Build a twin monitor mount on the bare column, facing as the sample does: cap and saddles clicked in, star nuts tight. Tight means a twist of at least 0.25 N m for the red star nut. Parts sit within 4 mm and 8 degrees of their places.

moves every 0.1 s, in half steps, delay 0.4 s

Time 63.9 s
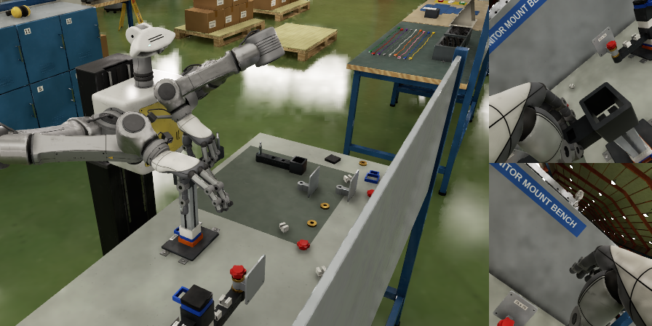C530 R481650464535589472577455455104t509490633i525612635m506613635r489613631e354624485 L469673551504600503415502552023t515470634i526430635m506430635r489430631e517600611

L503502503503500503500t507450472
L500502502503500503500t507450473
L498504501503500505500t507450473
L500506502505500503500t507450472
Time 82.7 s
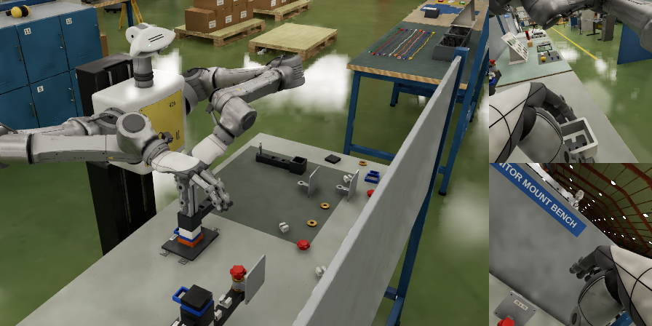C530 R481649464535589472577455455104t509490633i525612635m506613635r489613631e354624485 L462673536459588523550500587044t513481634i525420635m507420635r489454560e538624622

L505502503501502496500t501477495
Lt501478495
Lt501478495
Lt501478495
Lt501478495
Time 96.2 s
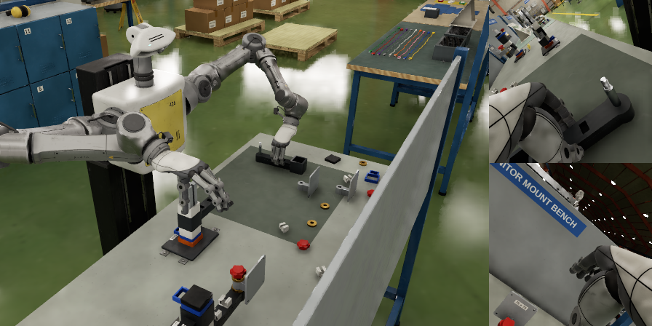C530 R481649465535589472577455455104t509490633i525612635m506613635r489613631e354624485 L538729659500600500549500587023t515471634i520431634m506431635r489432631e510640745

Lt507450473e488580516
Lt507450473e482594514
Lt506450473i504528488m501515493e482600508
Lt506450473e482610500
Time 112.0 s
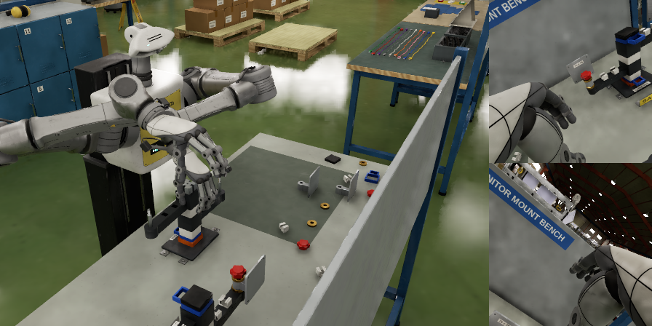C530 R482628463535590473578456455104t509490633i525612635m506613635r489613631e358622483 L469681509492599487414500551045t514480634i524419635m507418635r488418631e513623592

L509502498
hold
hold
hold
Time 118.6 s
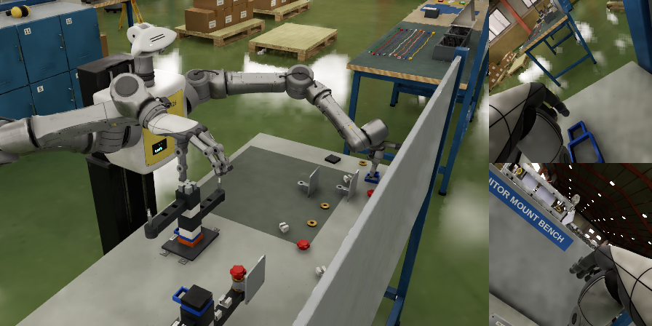C530 R481627464535589472577455455104t509490633i525612635m506613635r489613631e358622483 L630724636500600501463501407060t510501634i516397636m507453580r489456572e553649667

L500522502
L500516502
L498508501
L498502501
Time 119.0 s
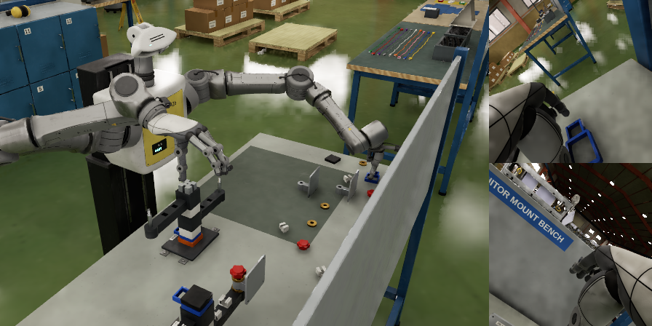C530 R481627464535589472577455455104t509490633i525612635m506613635r489613631e358622483 L629728636500600501464501407060t510501634i516397636m507453580r489456572e553651667

L498500501
hold
hold
hold
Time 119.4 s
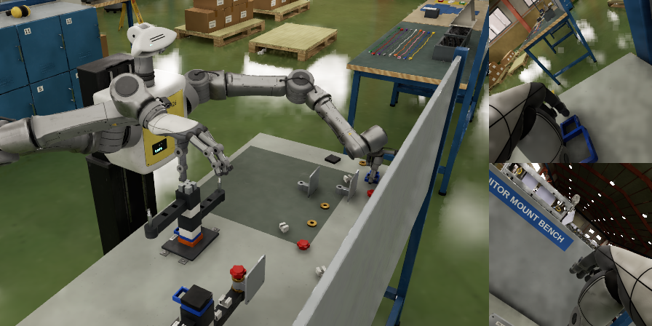C530 R481627464535589472577455455104t509490633i525612635m506613635r489613631e358622483 L630731636500600501464501407060t510501634i516397636m507453580r489456572e553653666

hold
L497498503
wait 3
Lt500498500i500503500
Lt501497500i500505500
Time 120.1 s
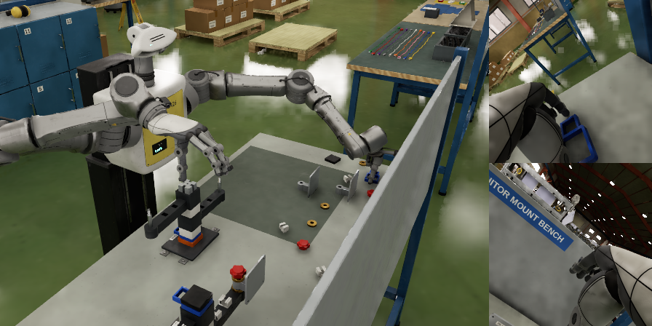C530 R481627464535589472577455455104t509490633i525612635m506613635r489613631e358622483 L629731636500600501464501407060t510501634i516397636m507453580r489456572e553653666

Lt501497500
Lt501497500i500504500
Lt501497500i500505500
Lt501497500
Lt501497500i500504500
Lt500497500i500504500
Lt500489500i501512500m500500497r500500497
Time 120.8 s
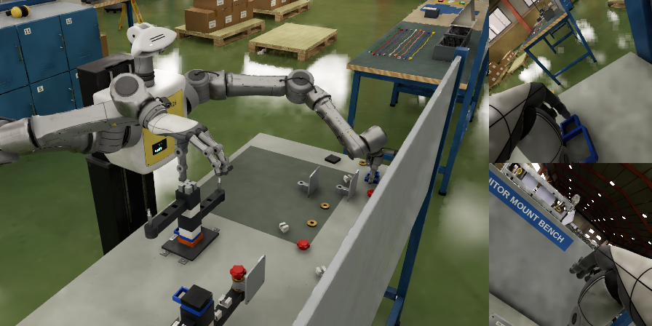C530 R481627464535589472577455455104t509490633i525612635m506613635r489613631e358622483 L629731636500600501464501407052t511497634i516404636m507453580r489456572e553653666

Lt500480499i501520499
Lt501478499i502521499m500500496r500500497
Lt501476499i501523498m500500497r500500497
Lt501476499m500500497r500500497
Lt501476499m500500497r500500497
Lt501477498m500500497r500500497
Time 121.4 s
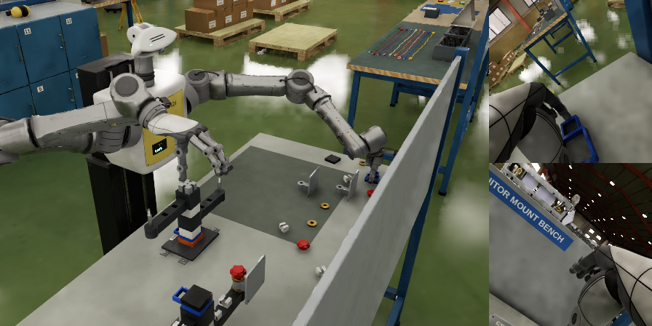C530 R481627464535589472577455455104t509490633i525612635m506613635r489613631e358622483 L629731636500600501464501407048t511494634i516407635m507453578r489456569e553653666

L496484501500504500500t501477498i502523498m500500497r500499497
L488458497500508500500t501477498m500500497r500499497
L474434488500518500500t501477499m500500497
L456422477500534500500t501477499m500499497r500499498
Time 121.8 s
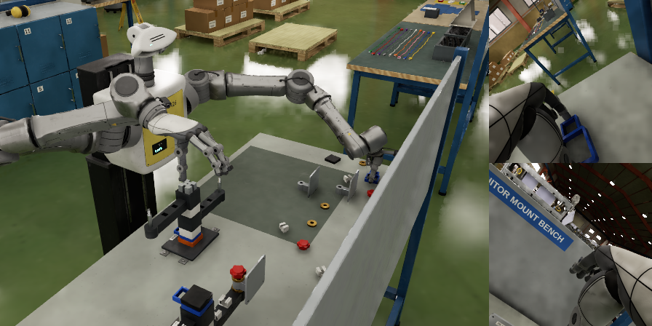C530 R481627464535589472577455455104t509490633i525612635m506613635r489613631e358622483 L629731636500600501464501407048t511494634i516407635m507453574r489456565e553653666

L441426472500546500500t501477499
L434436466500552502500t501477499m500499498r500499499
L432448464500554502500t501477499m500499499r500499499e485456548
L430454463500554502500t501477499e483460545
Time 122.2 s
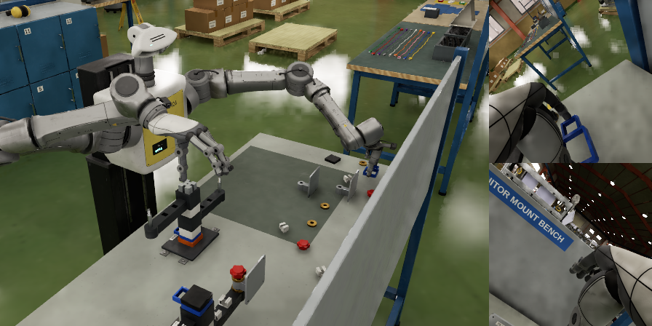C530 R481627464535589472577455455104t509490633i525612635m506613635r489613631e358622483 L624719633501600501450502413048t511494634i517407636m507453569r489455562e552643675

L429460463500556502500t501477499e484470542
L429464463500556502500t501477499e485478540
L431466461498556501500t501477499e484478535
L431466461498556501500t501477498
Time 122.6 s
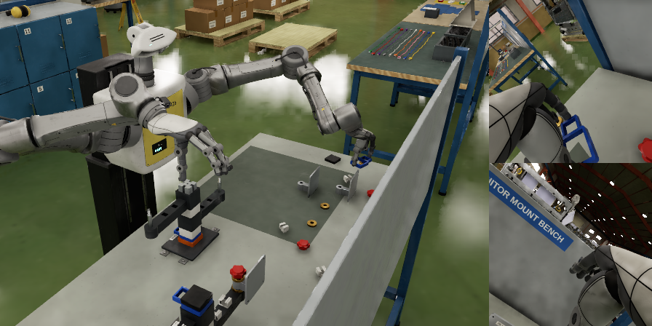C530 R481627464535589472577455455104t509490633i525612635m506613635r489613631e358622483 L610707625502600501420502440049t511494634i517407636m507451567r489454560e549633687

L429470463500556502500t501477498
L429472463500556502500t501477499
L429474461500558502500t501477499
L429474461500558502500t501477499
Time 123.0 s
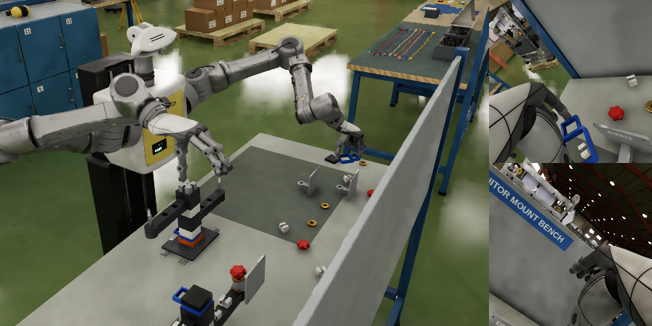C530 R481627464535589472577455455104t509490633i525612635m506613635r489613631e358622483 L595699617502600500403502478049t511494634i517407636m507451567r489454560e545628696

L429474461500558502500t501477499e490488516
L430476463500558502500t501477499e489484512
L429478463500558502500t501477499
L429480463500556502500t501477499
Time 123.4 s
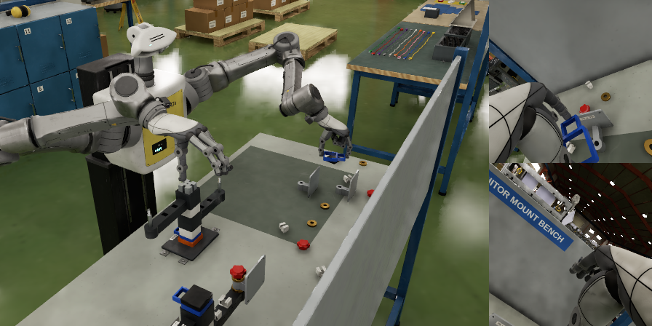C530 R481627464535589472577455455104t509490633i525612635m506613635r489613631e358622483 L581694609502600500401502515049t511494634i517407636m507451567r489454560e543626700

L431478461498556501500t501477499
L429480461498558501500t501477499
L429482461500558502500t501477498
L429480461500558502500t501477498e501480478
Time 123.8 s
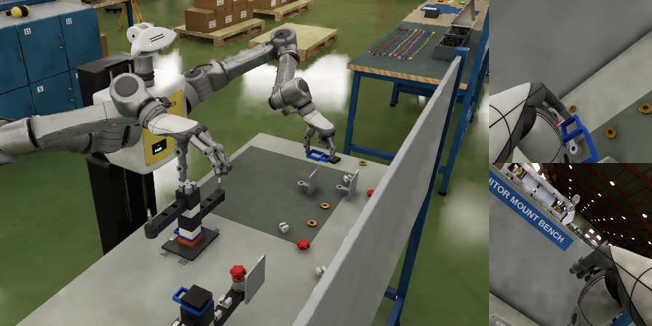C530 R481627464535589472577455455104t509490633i525612635m506613635r489613631e358622483 L564689599502600500419501559049t511494634i517407636m507451567r489454560e540623704

L429480461500558502500t501477499
L427482460500558502500t501477499
L429484461500558502500t501477499
L429484459500558502500t501477499
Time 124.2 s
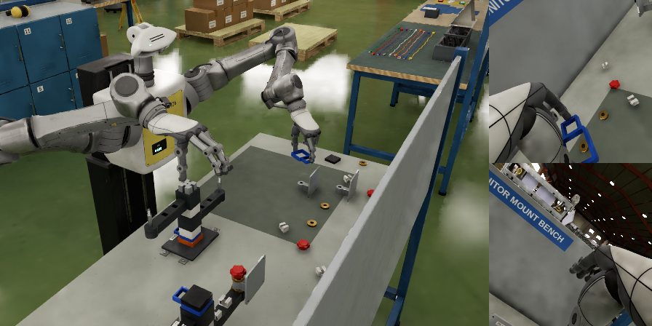C530 R481627464535589472577455455104t509490633i525612635m506613635r489613631e358622483 L549685591501600499452501588049t511494634i517407636m507451567r489454560e540620702

L429484459498558501500t501477499
L429484461498556501500t501477499
L429484461500556502500t501477499
L427486460500558502500t501477499e512492429
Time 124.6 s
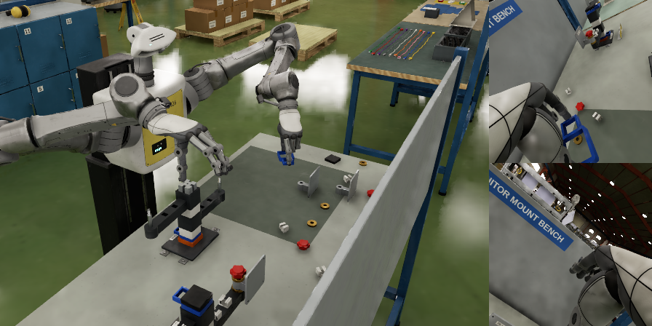C530 R481627464535589472577455455104t509490633i525612635m506613635r489613631e358622483 L533681582501600499494501600049t511494634i517407636m507451567r489454560e541616694

L429486461500558500500t501477499
L429486461500556500500t501477498
L429488463500556502500t501477498
L429488463500556502500t501477499
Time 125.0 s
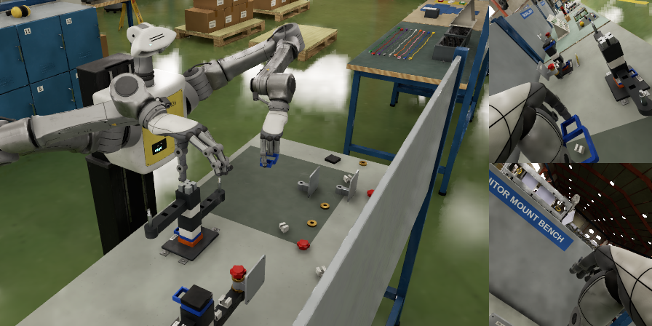C530 R481627464535589472577455455104t509490633i525612635m506613635r489613631e358622483 L518679573500600499536501593049t511494634i517407636m507451567r489454560e543613682

L429488463500556502500t501477499
L429490463500558500500t501477499e500526395
L429492463500558500500t501477499e492524393
L429490463500556502500t501477499e484526392
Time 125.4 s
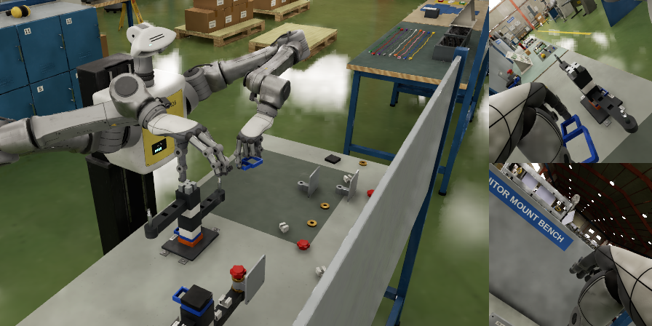C530 R481627464535589472577455455104t509490633i525612635m506613635r489613631e358622483 L502676564500600499572501570049t511494634i517407636m507451567r489454560e547617664

L430492463500556502500t501477499e476526390
L430494463500556500500t501477499
L429494463500556500500t501477499
L429496463500556500500t501477499
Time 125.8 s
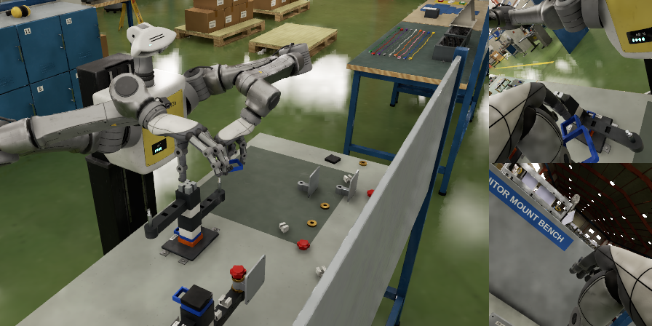C530 R480627464535589472577455455104t509490633i525612635m506613635r489613631e358622483 L486674555499600500595501532049t511494634i517407636m507451567r489454560e545622641

L432498466498552500500t501477499e441516398
L437500469500548500500t501477498e438510412
L448502476500540500500t501477498
L461510481498532500500t501477499
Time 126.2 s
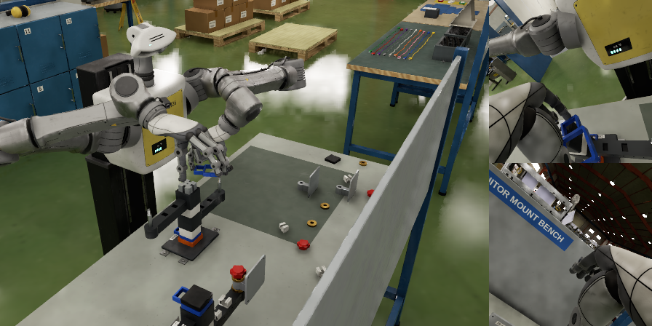C530 R481627464535589472577455455104t509490633i525612635m506613635r489613631e358622483 L473673547499600500600501495049t511494634i517407636m507451567r489454560e539626622

L476510490498520500500t501477499
L490504498t501477499
Lt501477499
Lt501477499
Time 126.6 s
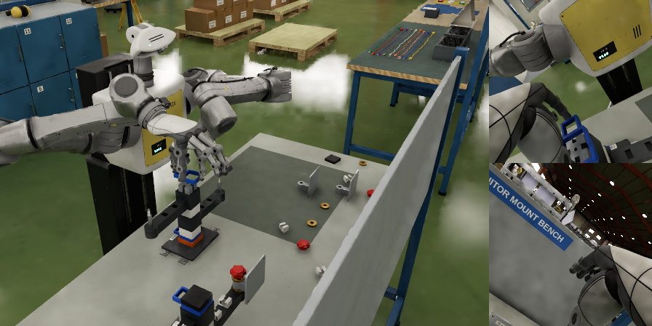C530 R480627464535589472577455455104t509490633i525612635m506613635r489613631e359622483 L460674540499600501592502461049t511494634i517407636m507451567r489454560e527629603

Lt501477499
Lt501477499
Lt501477499
L499500504t501477499
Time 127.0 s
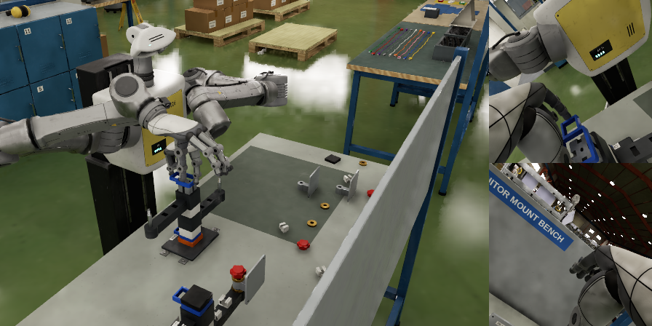C530 R481627464535589472577455455104t509490633i525612635m506613635r489613631e359622483 L458675539499600500590501456049t511494634i517407636m507451567r489454560e523631599

L499502506499500498500t502477499
L499508504t502477499
L499514504t502477499
L499516504t502477499
L499514504t502477499
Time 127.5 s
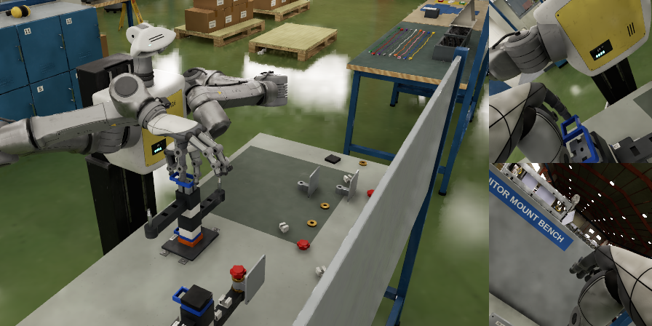C530 R481627464535589472577455455104t509490633i525612635m506613635r489613631e359622483 L458675539499600500590501456049t511494634i517407636m507451567r489454560e523631599

L500516502t502477499
L500520502t502477498
L500514502t502477499e500504500
L500510502t502477499
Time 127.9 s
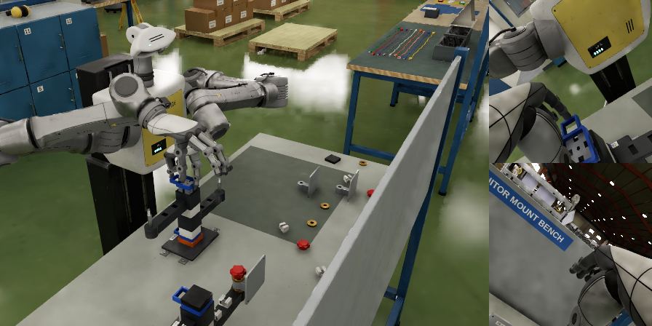C530 R481627464535589472577455455104t509490633i525612635m506613635r489613631e359622483 L458678539500600500590500456049t511494634i517407635m507451567r489454560e524632599

Lt502477499
Lt502477499
Lt502477499
Lt502477499
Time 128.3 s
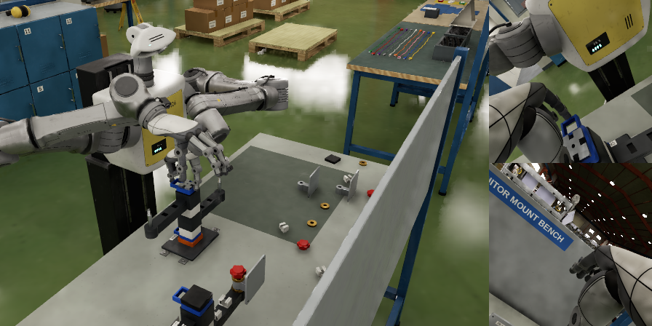C530 R481627464535589472577455455104t509490633i525612635m506613635r489613631e359622483 L458682539500600500590500456048t511494634i517407636m507451567r489454560e524634599

Lt501483499i500518499
Lt500494500i500506500
Lt500501500i500499500
hold
Lt500501500
Lt500501500i500500501
Lt499503500i500498500
Lt499506500i500492500m500501504r500501503
Lm500502507r500502506
Lt500502500i500496500m500502508r500503507
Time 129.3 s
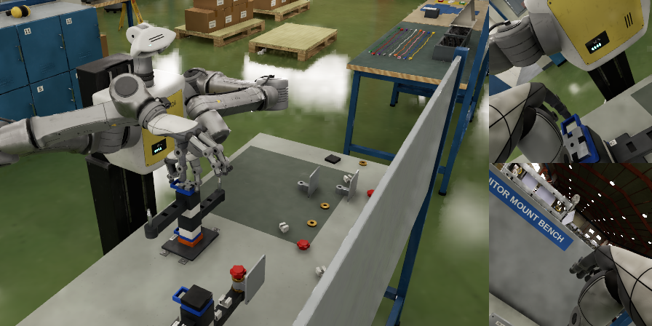C530 R481627464535589472577455455104t509490633i525612635m506613635r489613631e359622483 L458682539500600500590500456052t511496634i517404636m507451567r489454560e524634599

Lm500500507r500502507
Li499500500m500500505
Lr500500503
Lm500500502
hold
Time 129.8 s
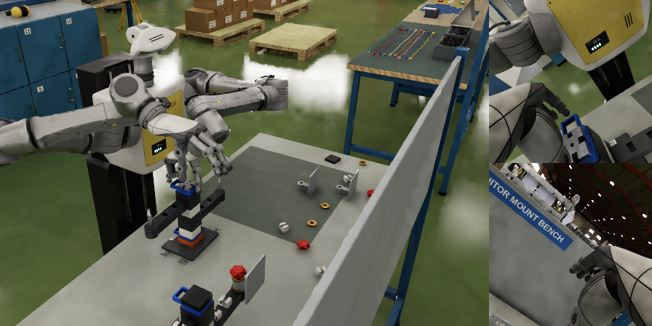C530 R481627464535589472577455455104t509490633i525612635m506613635r489613631e359622483 L458682539500600500590500456060t510502634i517397636m507453574r489456566e524634599

L499494504
L499472504r500500501
L500450502
L500442502
L499448504e490470500
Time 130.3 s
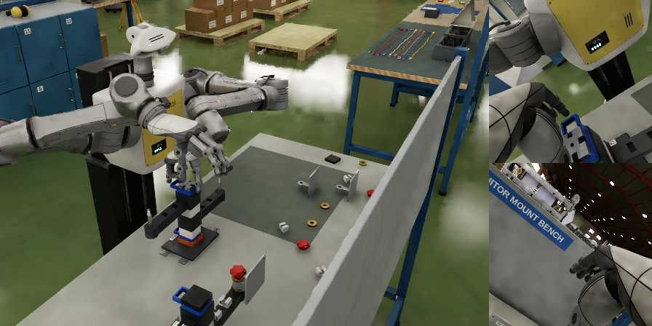C530 R481627464535589472577455455104t509490633i525612635m506613635r489613631e359622483 L458682539500600500590500456060t510501634i516397636m507453580r489457571e524634599

L499468504
hold
hold
hold
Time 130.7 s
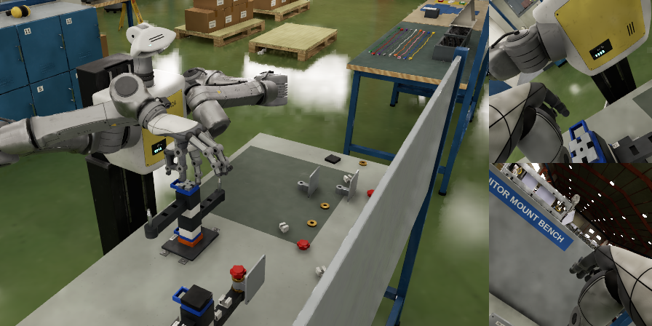C530 R481627464535589472577455455104t509490633i525612635m506613635r489613631e359622483 L458672539500600500590500456060t510501634i516397636m507453580r489457572e523628599

hold
B500501500
B500510500
B499524500
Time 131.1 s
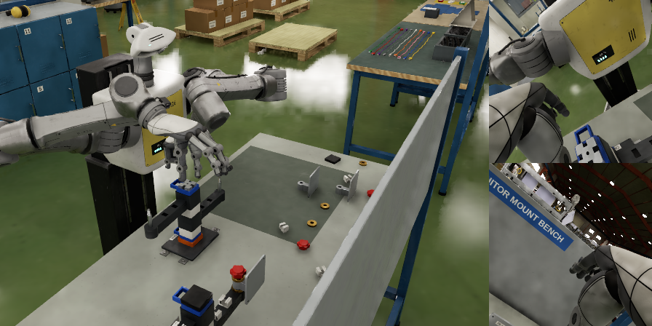C530 R481627464535589472577455455104t509490633i525612635m506613635r489613631e359622483 L458670539500600500590500456060t510501634i516397636m507453580r489457572e522627599

B498539499
B498546499
B498545500
B498536500
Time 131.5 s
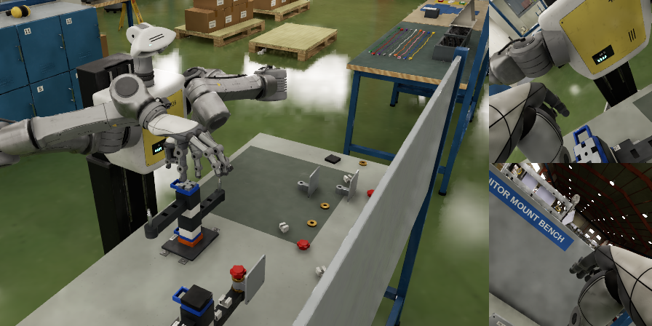C530 R482628467536589473577455454104t509490633i525612635m506613635r489613631e361622487 L460670542500600500590500456060t510501634i516397636m507453580r489457572e525627603

B499521500
hold
hold
hold
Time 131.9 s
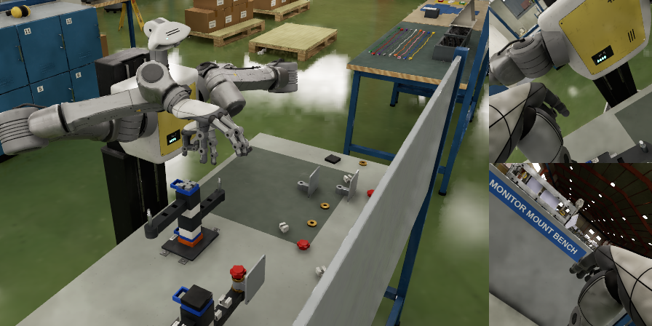C530 R492626485535589472577455455104t509490633i525612635m507613635r489613631e368622500 L470669560499600499590500456060t510501634i516397636m507453580r489457572e532627617

hold
hold
hold
hold
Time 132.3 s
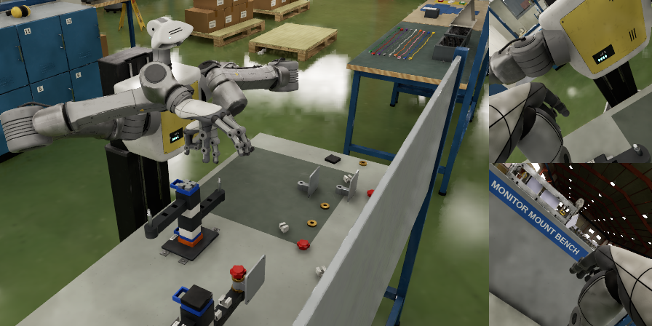C530 R492627485535589472577455454104t509490633i525612635m506613635r489613631e370622505 L470670560500600500590500456060t510501634i516397636m507453580r489457572e534627621

hold
hold
hold
L518506521500492500500t500497500i500502500
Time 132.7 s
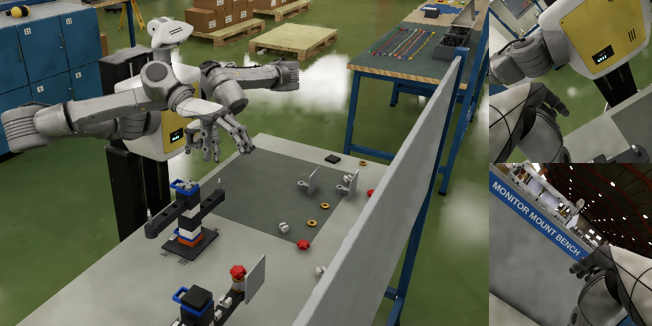C530 R493627487535589472577455455104t509490633i525612635m506613635r489613631e370622505 L470670562500600500590500456060t510501634i516397636m507453580r489457572e534627621

L538514538500480500500t501494500i500506500
L559520555500468500500t501491500i500509500e568506579
L571524566500458502500t501490500i500510500e577508602
L574526569500454502500t500498500i500501500e572508613
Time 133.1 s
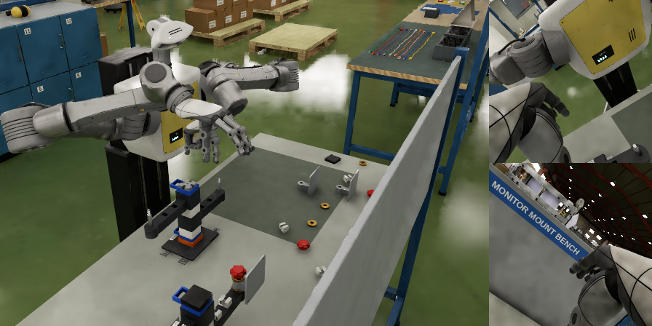C530 R492627486535589472577455455104t509490633i525612635m506613635r489613631e370622505 L471670562500600500591500458059t510500634i516397636m507453580r489457572e536627623

L574526569500454500500t500491500i501508500m500500498r500499498e561504617
L572524568500454500500t500499500i500501500m500500501r500499500e551506618
L573524566500452500500t500498500i500503500m500500501e540504620
L573526566502452500500t500495500i500505500m500500501r500501500e529502622
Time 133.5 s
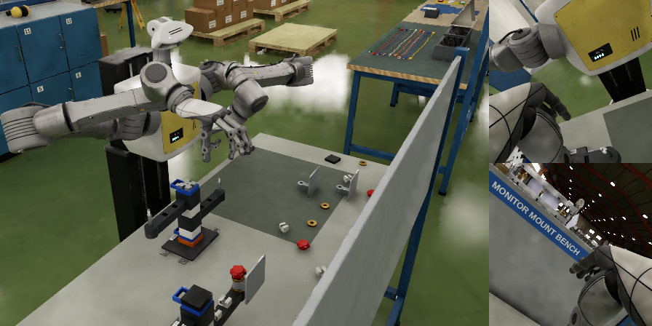C530 R492627486535589472577455455104t509490633i525612635m506613635r489613631e370622505 L484675573499600499598500482044t512491634i516407636m507453580r489457572e548628638

L573526566502452500500t501486499i501514499m500500497r500500497e521502624
L571526566500452500500t500501500i500499500m500499500r500501500e511502622
L571526566500454500500t499505500i499495500m500500501r500500501e501500619
L571528564500454500500t499508500i500492500e493502618
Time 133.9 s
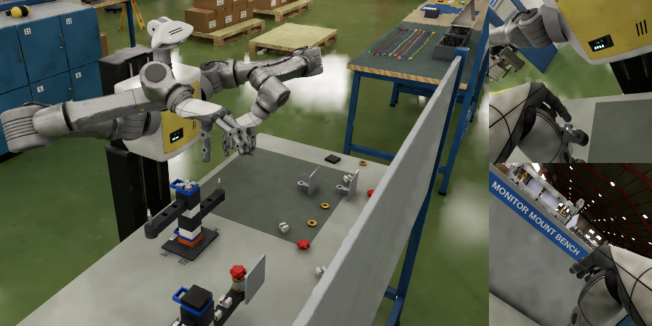C530 R492627486535589472577455455104t509490633i525612635m506613635r489613631e370622505 L500681588500600499598500518040t512488634i516410636m507453580r489456571e560629665

L571528564500452500500i500497500e485502616
L571526564500452500500e478498606
L571526566500452498500
L571526566500452498500
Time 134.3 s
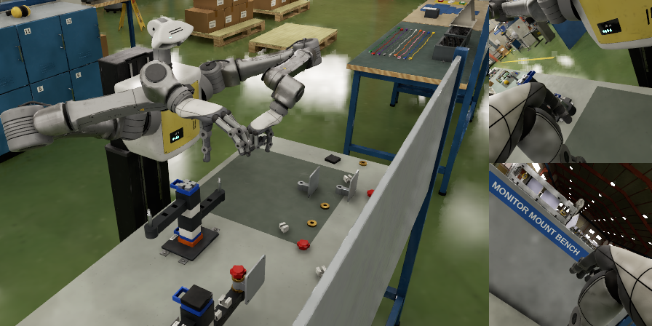C530 R492627486535589472577455455104t509490633i525612635m506613635r489613631e370622505 L518688603499600499583501556038t512487634i516412636m507453580r489457571e561629699

L569526563500452500500
L569528563500452500500
L571528564500452498500
L571528564500452498500
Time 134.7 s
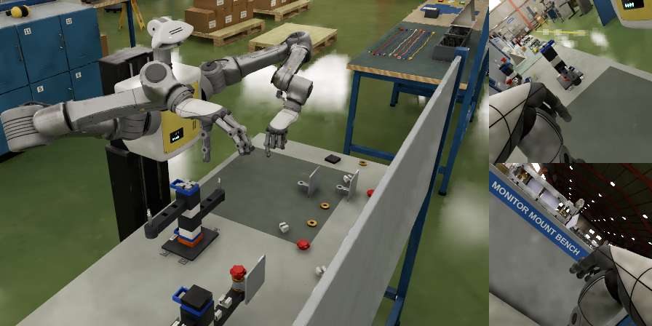C530 R492627486535589472577455455104t509490633i525612635m506613635r489613631e370622505 L534694617499600499557501582040t512488634i516410636m507453580r489457571e555629723

L569528563500450498500
L569528563500450498500
L570530561500452498500
L572530562500452498500
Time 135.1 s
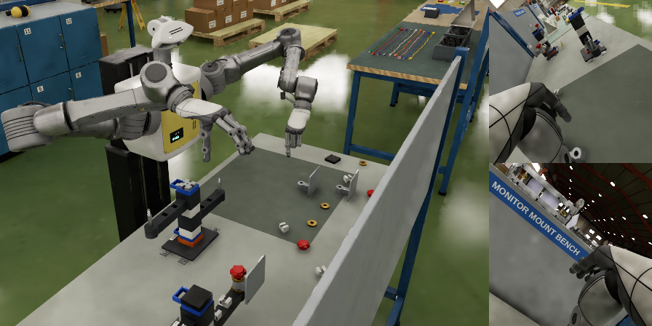C530 R492627486535589472577455455104t509490633i525612635m506613635r489613631e370622505 L550701631499600499523501597040t512488634i516410636m507453580r489457571e546630740

L570530561500452498500
L570530561500452498500e478504526
L569532563500450498500e480504522
L570532561499450498500
